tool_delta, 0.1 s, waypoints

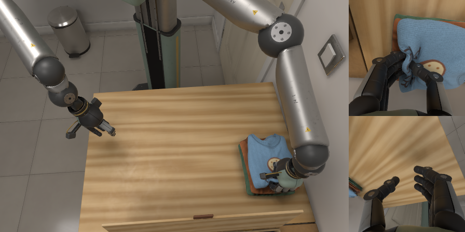R -260 791 360, 28 96 -6, -83 27 49, 32, tips 0 -26 145, 23 24 146, 0 24 147, -23 24 146. L 341 858 194, 0 100 1, -8 -1 100, 3, tips 0 11 143, 23 -7 146, 0 -10 147, -23 -7 146. Base. Camera 925, -2 88 47, 100 2 0

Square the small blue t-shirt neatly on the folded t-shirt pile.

R501500500500500500499t500500500i500500500m500500500r500501500 L500503487500500500497t500498499i500502499m500504498r500501499 B500500500
